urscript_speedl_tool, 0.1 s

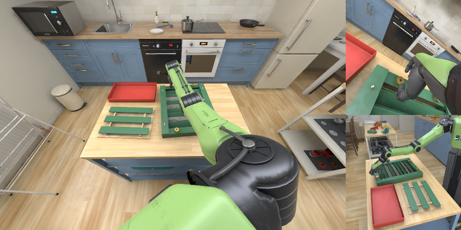R -12 542 717, 0 100 0, 3 0 100, 23, tips 17 20 106, 17 74 107, 7 43 74, -10 40 66. Base. Head -35 52. Camera 612, 0 79 62, 100 0 0

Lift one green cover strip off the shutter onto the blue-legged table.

speedl(in_tool([0.001, 0.001, -0.112, 0.00, 0.00, 0.00]), a=5)
rq_move(192)
set_thumb([0.000, 0.000, 0.000])
set_index([0.000, 0.000, 0.000])
set_middle([0.000, 0.000, 0.000])
set_ring([0.000, 0.000, 0.000])
set_base([0.000, 0.000, 0.00])
set_head([0.00, 0.00])
